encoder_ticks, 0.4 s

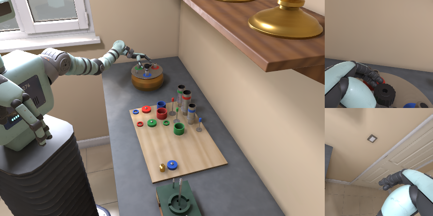R joints 124 67 -70 69 135 -121 72, 496 -261 632, 0 0 -100, 100 0 0, 81, tips 13 -10 103, 18 89 104, 3 90 105. L joints -1 53 97 41 86 -98 14, 155 806 144, 70 -36 -62, -45 -89 0, 47, tips 16 -10 105, 19 -70 105, 5 -70 105. Torso joints 353. Base. Camera 841 -446 920, -33 71 -62, 91 42 0
3455,2810,1247,2836,3582,672,2872,81,13,-10,103,18,89,104,3,90,105,2031,2652,3155,2511,3030,934,2205,47,16,-10,105,19,-70,105,5,-70,105,353,0,0,2048

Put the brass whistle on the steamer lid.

3455,2810,1247,2836,3582,673,2872,81,13,-10,103,18,89,104,3,90,105,2032,2643,3149,2559,3041,908,2250,44,13,-11,105,19,-67,105,5,-67,105,353,0,0,2048
